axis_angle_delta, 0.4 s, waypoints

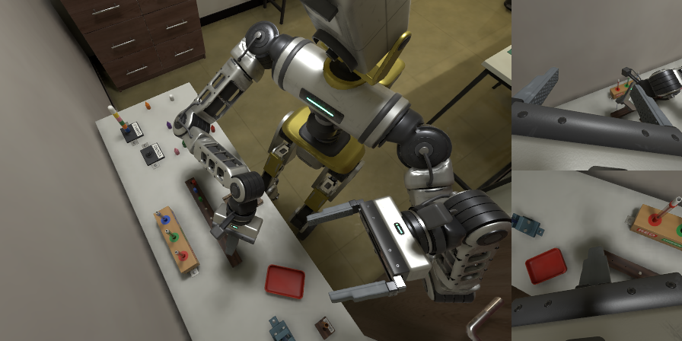R 460 37 960, 51 20 -84, 35 -94 -1, 0. L 383 189 1244, 77 -56 -31, -64 -71 -30, 110. Base. Camera 499 133 1634, -34 -27 -90, -67 74 3

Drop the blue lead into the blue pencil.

right position: 0.7 -6.8 6.4; rotation: -0.05 0.07 -1.00 5.7
left position: 0.0 0.0 0.0
base: 0.0 0.0 0.0
